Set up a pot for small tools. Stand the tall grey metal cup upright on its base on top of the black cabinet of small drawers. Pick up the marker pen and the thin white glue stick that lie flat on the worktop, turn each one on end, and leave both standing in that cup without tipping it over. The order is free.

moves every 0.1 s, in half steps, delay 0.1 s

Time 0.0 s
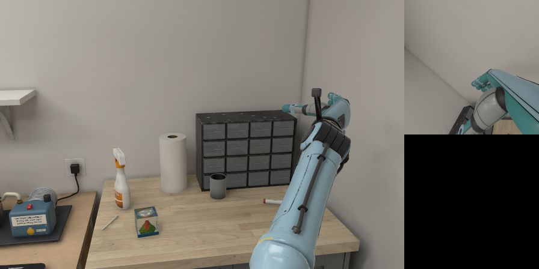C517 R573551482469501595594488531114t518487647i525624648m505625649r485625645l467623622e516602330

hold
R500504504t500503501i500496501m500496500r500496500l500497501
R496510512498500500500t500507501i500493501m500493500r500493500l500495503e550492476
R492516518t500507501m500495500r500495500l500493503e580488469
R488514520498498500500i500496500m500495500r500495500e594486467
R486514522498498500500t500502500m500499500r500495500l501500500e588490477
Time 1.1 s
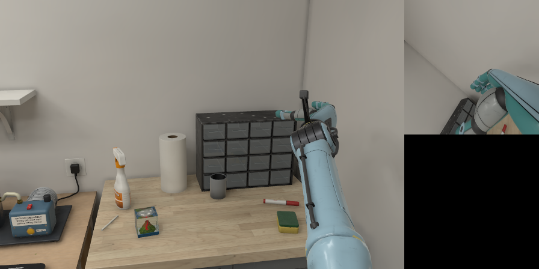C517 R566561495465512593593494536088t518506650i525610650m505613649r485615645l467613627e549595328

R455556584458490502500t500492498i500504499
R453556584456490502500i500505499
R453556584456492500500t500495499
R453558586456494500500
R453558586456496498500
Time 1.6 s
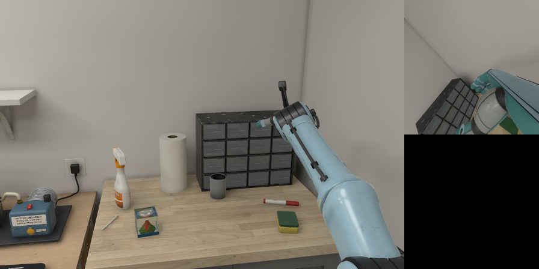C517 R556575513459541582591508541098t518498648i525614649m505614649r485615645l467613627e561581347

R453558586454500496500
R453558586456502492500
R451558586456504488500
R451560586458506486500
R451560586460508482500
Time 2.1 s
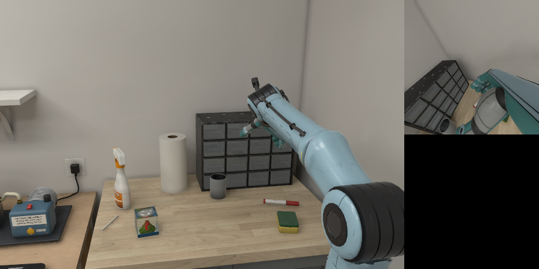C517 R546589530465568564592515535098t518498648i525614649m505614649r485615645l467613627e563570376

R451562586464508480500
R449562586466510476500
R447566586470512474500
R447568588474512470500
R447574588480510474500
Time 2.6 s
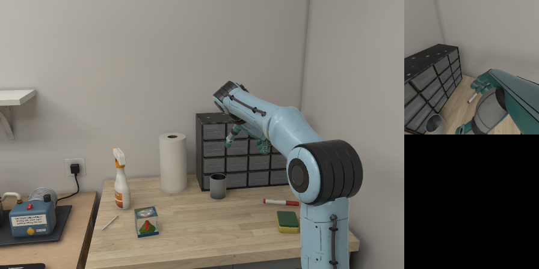C517 R536603548484587547597505524098t518498648i525614649m505614649r485615645l467613627e555566409

R447576590488508480500
R449580590494504488500
R451582588
R451584584
R453584580
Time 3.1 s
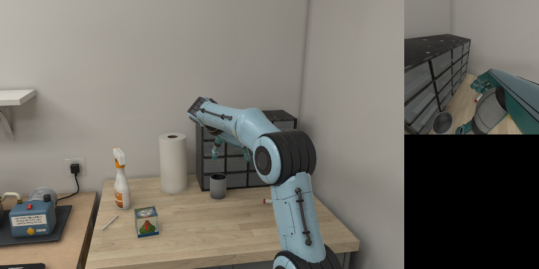C517 R524623569495591541598496521098t518498648i525614649m505614649r485615645l467613627e544570434

R460582572
R468574562
R476566546
R482556532
R490538516
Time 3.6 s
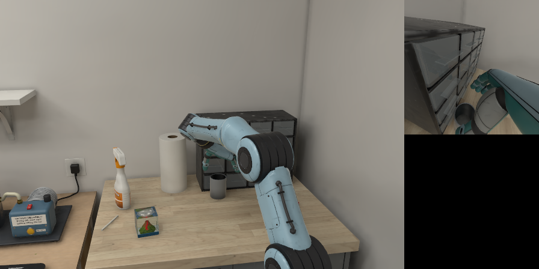C517 R518637579495591541598496521098t518498648i525614649m505614649r485615645l467613627e537576447

R496520508
hold
hold
hold
R502524496t500502500i500499500m500499500r500499500l500498501
R502550494t500505500i500495500m500495500r500495500l500495502
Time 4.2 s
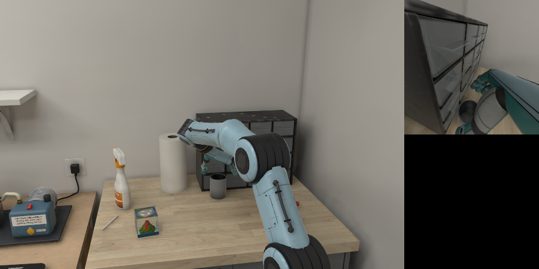C517 R517639581494591542598496521098t518498648i525614649m505614649r485615645l467613627e537576448

R502570494t500505500l500495502
R500568498t500505500i500495500m500495500r500495500l500496502
R500558500t500505500i500495500m500495500r500495500l500495501
R500544500t500505500i500495500m500495500r500495500l500495500
R500526500t500505500i500495500m500495500r500495500l500495500
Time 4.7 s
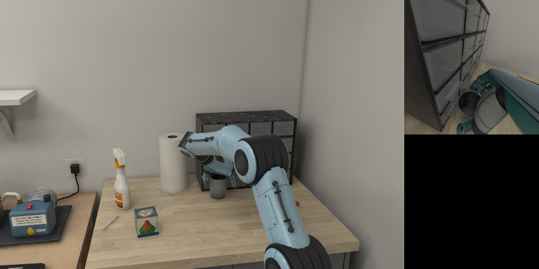C517 R517653580494591542598496521082t518506648i525606649m505606649r485607645l467604630e536578450

Rt500504500i500495500m500495500r500495500l500495500
Rt500504500i500495500m500495500r500495500l500495500
Rt500504500i500495500m500495500r500495500l500495500
Rt500504500i500495500m500495500r500495500l500495500
Rt500504500i500495500m500495500r500495500l500495500
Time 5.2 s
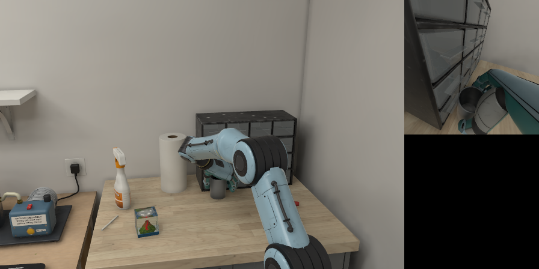C517 R517655580494591542598496521068t518512648i525598649m505598649r485599645l467596630e536578450

Rt500504500i500495500m500495500r500495500l500495500
Rt500504500i500495500m500495500r500495500l500495500
Rt500499500i501500500m500495500r500495500l500495500
Rt500504500i500499500m500500499r500495500l500501500
Rt500510499i500496499m500500499
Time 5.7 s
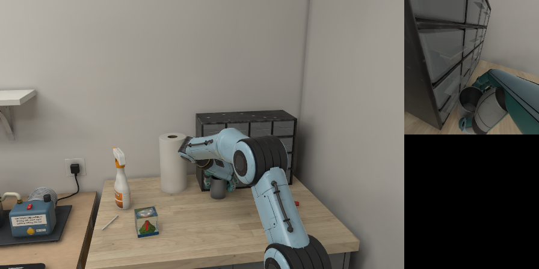C517 R517655580494591542598496521062t518513648i525593649m505592649r485591645l467588630e536578450

Rt500517498i499493499m500498499
Ri500492499m500496499
Rt501515498i500490499m500494499r500498500l500499500
Rm500493499l500498500
hold
hold
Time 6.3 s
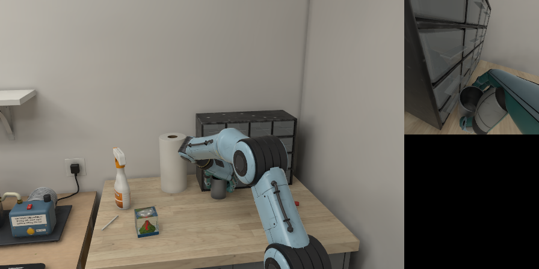C517 R517655580494591542598496521059t518517648i525593649m505593649r485587645l467589630e536578450

R502478490
R504454480
R508422470
R510404466
R512388466500498500500
R514380468500492500500
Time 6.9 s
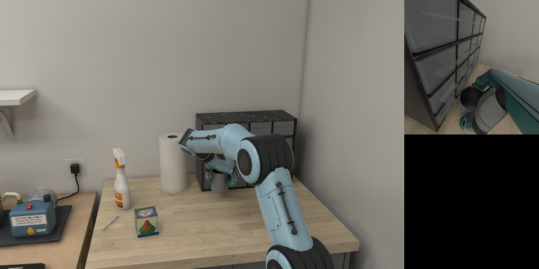C517 R519642575494591542598496521059t518517648i525593649m505593649r485587645l467589630e539574442

R518374472500482500500
R520372476500474500500
R520370484500468500500
R520370490500466500500
R520370498500466500500
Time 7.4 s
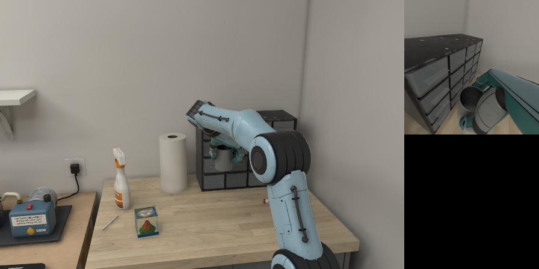C517 R523612570486591540592497539059t518517648i525593649m505593649r485587645l467589630e546569431

R522372506500466500500
R522372516500464500500
R524374528502464500500
R522380544502464500500
R522388560502464500500
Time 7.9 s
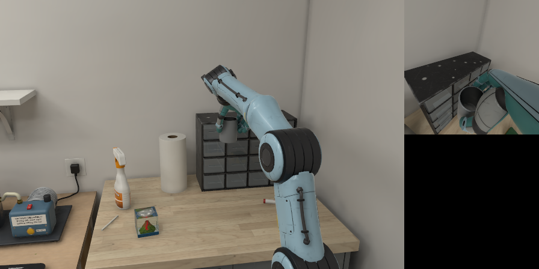C517 R526587573477591535580497560059t518517648i525593649m505593649r485587645l467589630e548568432

R519404580500466500500
R519422596502468500500
R513452608502476502500
R511480614502484502500
R505510608502492502500
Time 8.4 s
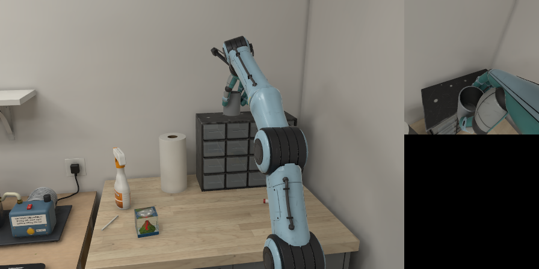C517 R530569591470591529564497577058t518517648i525593649m505593649r485587645l467589630e547576460

R503530596
R499544574
R500548554
R500544534
R500532518
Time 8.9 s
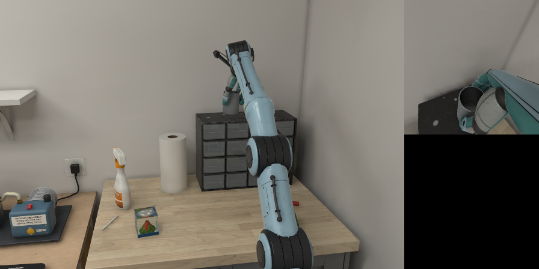C517 R530577609469591528562497579059t518517648i525593649m505593649r485587645l467589630e546586476

R500522508500500500500
hold
hold
hold
hold
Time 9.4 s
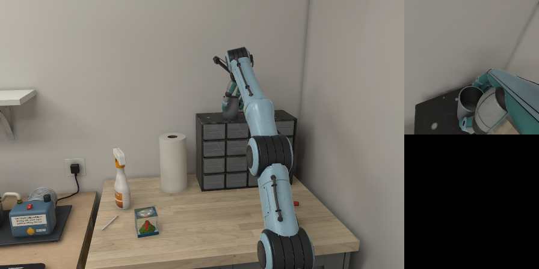C517 R530580610469591528562497579059t518517648i525593649m505593649r485587645l467589630e546585475

R500500500t501509500i499495500m500497500
R500502500t500502500i500499500m500499500
Rt500499500i500501500m500501500r500501500l500501500
hold
R502498498t500499500i500501500m500501500r500502500l500502500
R504492498502500500500i500501500m500501500r500502500l500502500
R508482494t500496500i500504500m500504500r500504500l500505500
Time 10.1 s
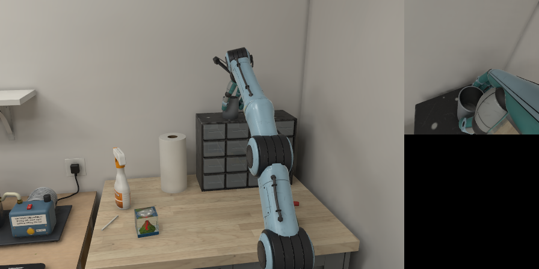C517 R530580610469591528562497579063t518514648i525595649m505595649r485589645l467591630e546585474

R512472490504500500500t500494500i500507500m500507500r500510500l500510500
R518462482504500500500t500492500i500510500m500510500r500516500l501513500
R524452472506500500500t500491500i500511500m500511500r500517500l501512499
R526448462506500500500t500490500i500511500m500511500r500514500l501510498
R526450456506500502500l500507498
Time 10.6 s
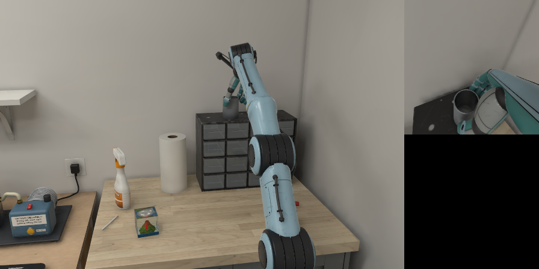C517 R534573607469590531562494578086t518504648i525608649m504608649r485608645l468607629e548582471

R520460460506500502500l499505498
R514474468
R508486480504500500500
hold
hold
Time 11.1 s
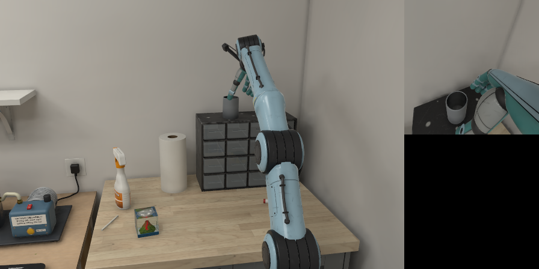C517 R537566600468588535562492578097t518498648i525613649m504613649r485613645l467614627e550577462

R500500500
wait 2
Rt500499500i499502500m500493499r500499500
Rt500496500i496505500m500468490r500480497l501491503
Rt500492500i494509499m502446465r501446477l505460501
Rt500491499i494508498m503452447r503440448l509436478
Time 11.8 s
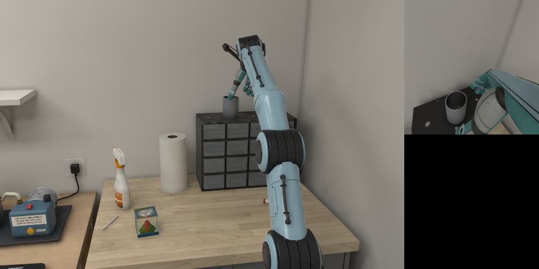C517 R537566600468588535562492578086t518493648i521619649m504576635r485585639l469598631e550577462

Rt500494499m503475454r503463442l507447448
Rt500497499m501494476r502489465l503478449
Ri500501500m500499492l500499472
Rr500500497l499503491
Rr500501495l500500495
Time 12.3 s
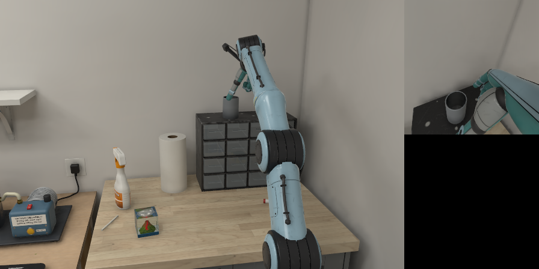C517 R537566600468588535562492578083t518487647i518624647m507552589r488547583l475546575e550577462

hold
R500500498t500506501i499494501
R496500476t500509501i499490501
R490500448500498498500t500511501i500489501
R477502416500492498500t500510500i500490500
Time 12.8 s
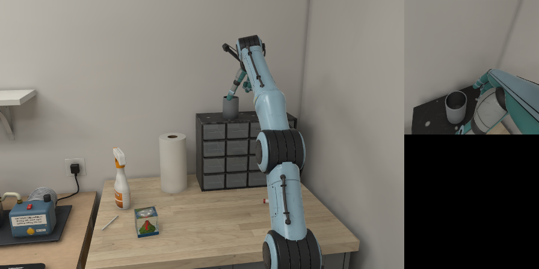C517 R537566597468588535562492578068t518496648i517614649m507552588r488548579l474546571e550575458

R461506398500486496500t500510500i500490500
R443518394500478494500t500511500i500490500
R431522392500472490500t500509498i500490494
R425526395500466488500t500510491i500489488
R421528399500460488500t501511483i501490484
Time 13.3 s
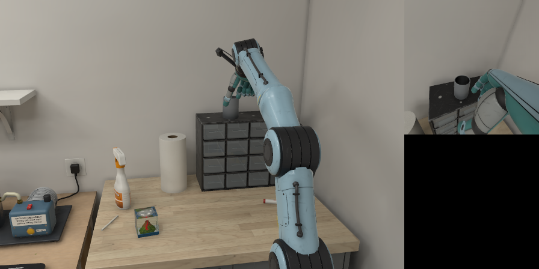C517 R527569577468589531550488586045t518511647i518597645m507552588r488548579l474546571e551567430

R417530403500458488500t501509483i502491487
R413534407500456488500t501507489i502491493
R409536411500456488500t501508496i501491498
R409538413500456488500t501510499i501490500
R405542417498456488500t501508500i501495500
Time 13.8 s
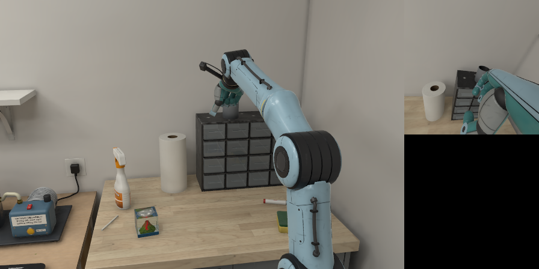C517 R506578554469593521516483597020t520528628i520580630m507552588r488548579l474546571e554565413

R405542419500456488500t501505500i501495500
R403546423500456488500t500505500
R401548425500456488500t499497499i500497499m500500499r500500499l501500499
R398550429500456488500t500497500i500499500m500501500r499500500l501500500
R396552433500456488500t501500500r499500500
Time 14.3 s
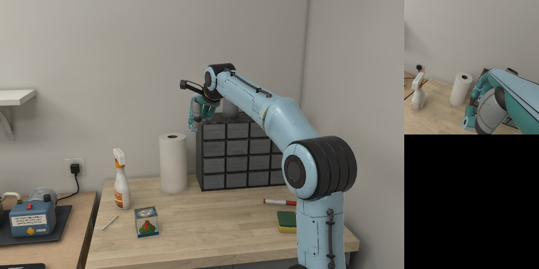C517 R487587538472595513486482597013t520533628i521575630m507551588r488548578l475546571e557565405

R396556437500456488500t501504500m500500501r500500501
R394560441498456488500t500503500
R394564445498456488500t500502499i500497498m500500499r500500499l500500499
R392566451500458488500t499500500i500500499m500501500r500500499l500500499
R392570457500458488500t500501500i500501500m500500501l500501500
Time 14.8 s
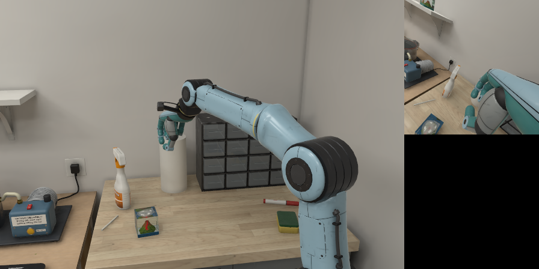C517 R465600524479598506454485587010t521536628i521574629m507552588r488548578l475546571e555566407

R392574461500456488500m500500501r500500501l500500501
R394580469500456490500
R396584477500456490500
R400590487500456490500
R402596497500456488500
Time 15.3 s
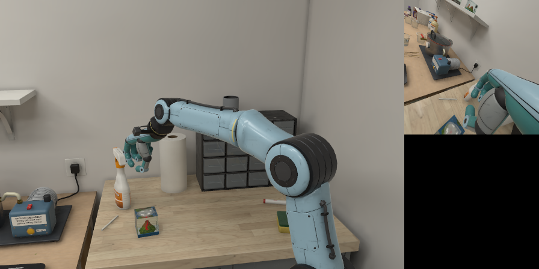C517 R443617516488599502427490568010t521536628i521576630m507552589r488548579l474546571e546567417

R408600509500458488500
R414606521500458488500
R426608533500462490500
R438610542500466492500
R454604546500476494500
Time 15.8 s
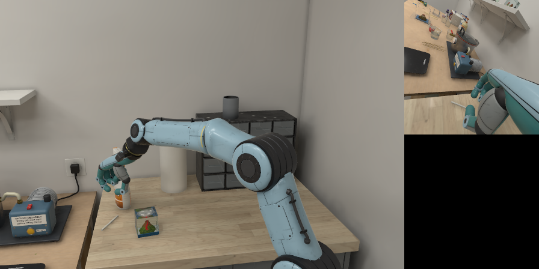C517 R425639518498600500409498542010t521536628i521576630m507552589r488548579l474546571e530573433

R466598546500484496500
R480582538500490500500
R488570528
R496546516
R498524506500500500500
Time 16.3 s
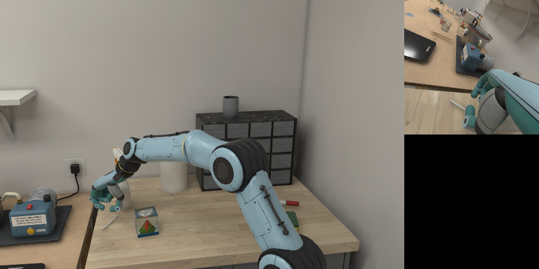C517 R419658526500600500405500532010t521536628i521576630m507552589r488548579l474546571e522579443

hold
hold
hold
R500520500
R500540500
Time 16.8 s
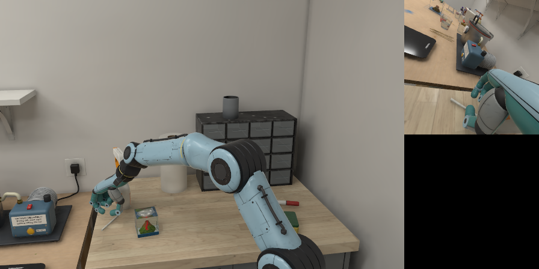C517 R419660527500600500405500533010t521536628i521576630m507552589r488548579l474546571e522579443

R500554500500498500500
R500548500
R500534500
R500524498
hold
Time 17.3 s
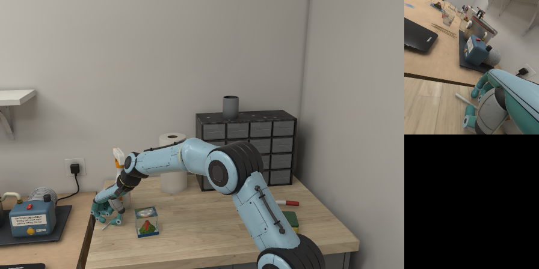C517 R419669527500600500405500532010t521536628i521576630m507552589r488548579l474546571e520581445

hold
R502504500
hold
Ri499500501
Rt500501500i500499501
Rt500505500i500496501
Ri500496501
Ri500495500
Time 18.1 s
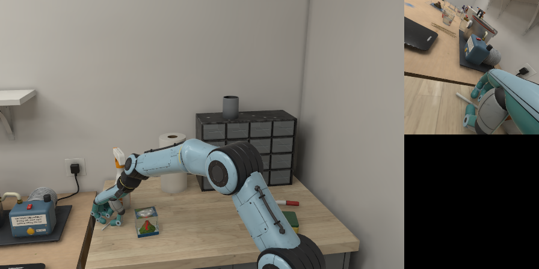C517 R419670527500600500405500532004t521540628i521572629m507552589r488548579l474546571e520581445

Ri501495500
Rt500502500
Rt500502500i500496501
Rt500503500i500496501
Rt500504500i500496501
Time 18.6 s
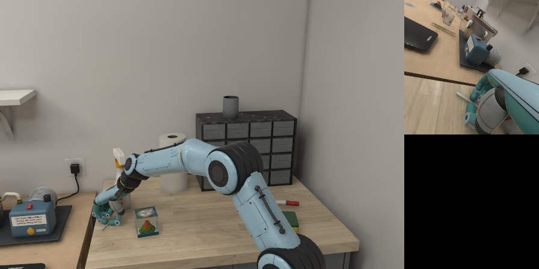C517 R419670527500600500405500532000t521544628i522565629m508552589r488548579l474546571e520581445

Rt500504500i501496500
Rt500500499i500499500
Rt500502498i500498498m500500499r500500498l501500498
Rt500503498i500497498m500500496r500500496l501500497
R500498500
R500492498t501504499i501496499m500500496r500500496l501500497
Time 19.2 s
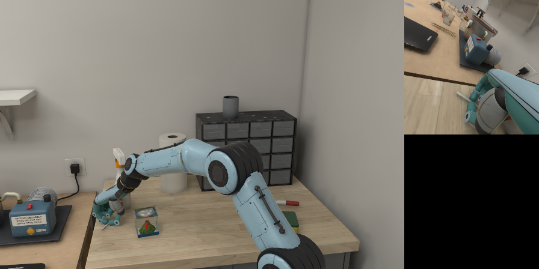C517 R419670527500600500405500532000t521544627i522565629m508552585r488548576l475546569e520581445

R502488490500494500500t501504498m500500496r500500497l501501497
R504484480500488500500t501505498i501495498m500500496r500500497l501501497
R506486466500480500500t501506498i501494497m500500496r500501497l500501497
R508492454500476500500
R508500448500472500500t501507497i501493496m500500496r500501497l500501497
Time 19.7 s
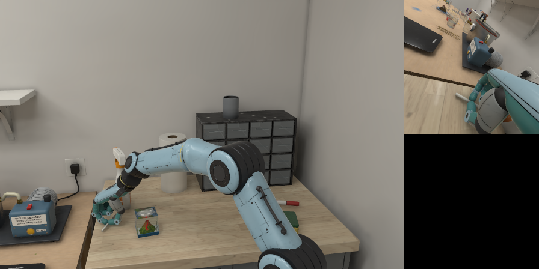C517 R420667522500600500403500522000t521545628i523564630m508552579r488548571l475548564e522580443

R508508448500472500500
R506514456498474500500m500501497r500501497l500501498
R506514468498480500500
R502512482498488500500
Rm500501499r499502499l500501499
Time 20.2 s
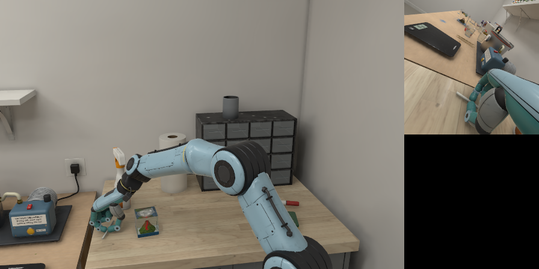C517 R421669513500600500400500505000t521545628i522564630m508553576r489549568l474549561e523580441

R500502498
hold
hold
Rt500503498i501496498
Rt500499500i500499500
Ri500501500
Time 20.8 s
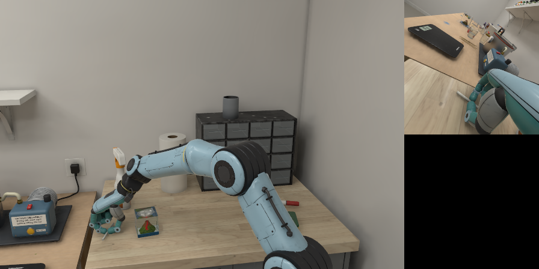C517 R421669513500600500400500505000t521545628i522564630m508554575r488551567l474550561e523580441

Rt500499500
Rt500499500i500502500
Rt500498500
Rt500494500i499506500m500500501r500500501l500500501
Rt500491500i498512500m500499506r500500504l500500503
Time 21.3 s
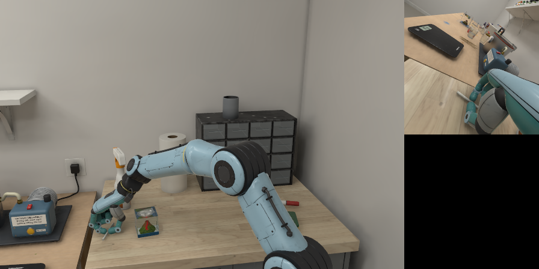C517 R421670513500600500400500505001t521541628i522566629m508554575r488551567l474550561e523580441

Rt500494500i498513500m500499507r500499504l501497506
Ri499510500m500500507r501496505l502496505
Ri499506501m500500507r500497505l501498505
Ri500502501m500499506r500499507l500499505
Rt500503499i500497500m500499503r500501504l500500503
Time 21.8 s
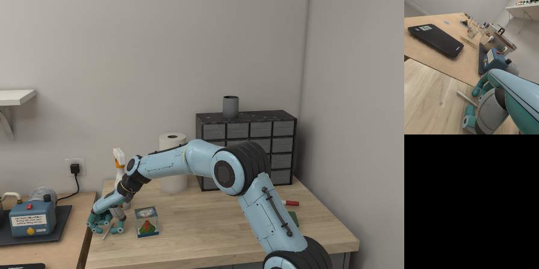C517 R421670513500600500400500505013t521536628i520580629m508553585r488547575l475546568e523580441

Rt500505498i501494499m500499497r500501499l501501498
R500500506t500506498i501493498r500500496l501501497
R502496516500502500500m500500496l501501497
R504494532500504500500t500503499i500497499m500500496r500500497l501501497
R504496546500506500500t499494502i499502502m499500505r500500504l500499504
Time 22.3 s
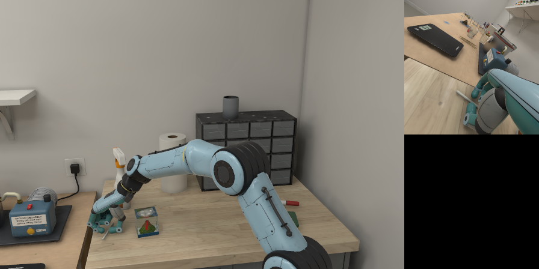C517 R421669514500600500400500505003t521542626i522573627m508552583r488548574l475547567e523580442

R504500554500508500500t499494503r500500505l500498503
R504504550500508500500t500495502r500501504l500499503
R502504538m500501502r500500502l500500501
R502506520
R502504508502502500500
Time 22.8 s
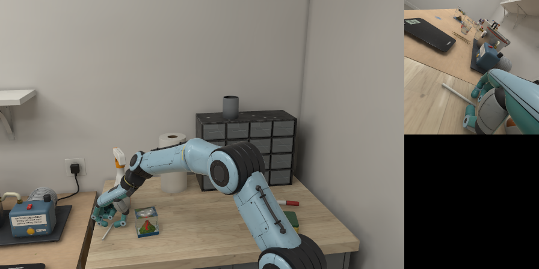C517 R422670525500600499400500510009t521536628i521575629m507552588r489548579l475546570e521582447

Ri500500501
hold
hold
Rt500504500i500497501
R500504500t500505500i500496500
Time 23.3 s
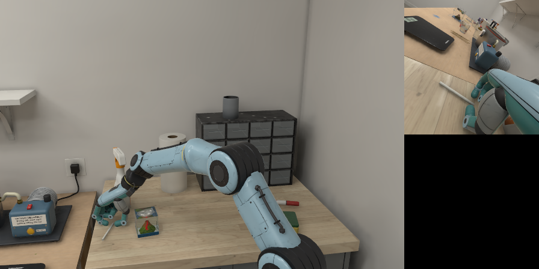C517 R422670525500600500401500511007t521538628i521574629m507552588r489548579l475546571e521582447

Ri500495500
Ri501496500
Rt500502500i501496501
Ri500496501
Rt500503500i500496501
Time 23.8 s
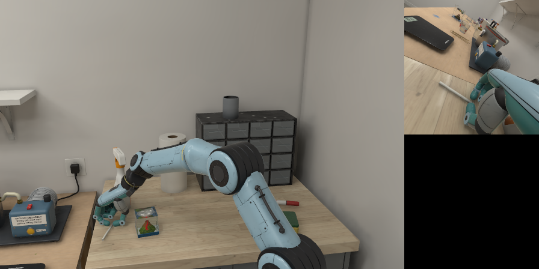C517 R422670525500600500401500511000t521542628i522568629m507552588r489548579l475546571e521582447

Rt500504500i500496500
Rt500504500i501496500
Rt500504500i501496500
Rt500501499i500498499r500500499
Rt500502498i500497498m500500497r500501497l500501498
R502502498t500504498i500496498m500500496r500500497
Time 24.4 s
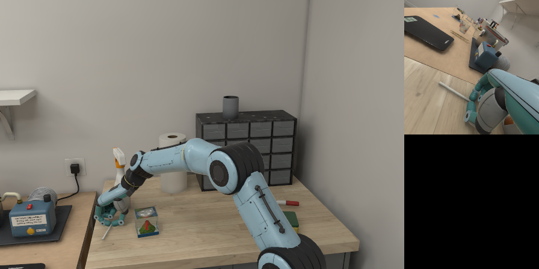C517 R422670525500600500401500511000t521545628i522565629m507552588r489548578l475546570e521582447

R502496500m500500496r500500497l500501497
R502488500t501505498i501495498m500500496r500500497l501500497
R500480500
R500474500t501506497i501494497m500500497r499501497l500501498
R500470500
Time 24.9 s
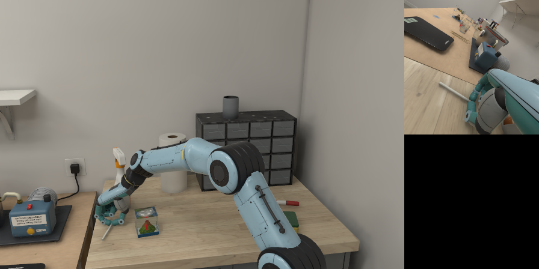C517 R422668525500600500401500511000t521545628i523564630m507552582r489548574l475547566e522581446

R500474500t501507496i501493496m500500497r500501497l500501498
R500482498
Rt501509496i502492496m500501497r500501498l501500498
hold
Rt501510495i502491495m500501498r499501498l500501498
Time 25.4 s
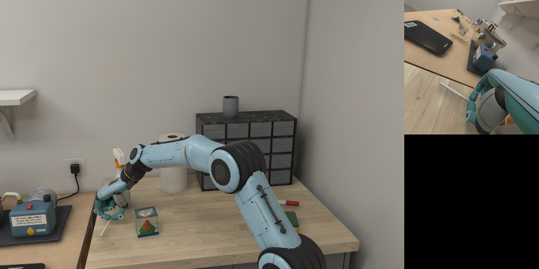C517 R422664525500600500401500511000t521546628i523564630m507553578r488549570l475548563e522581446

hold
R500484498i501490494m500500498r500501498
R500458496
R504422490504500500500
R510394484508498498500
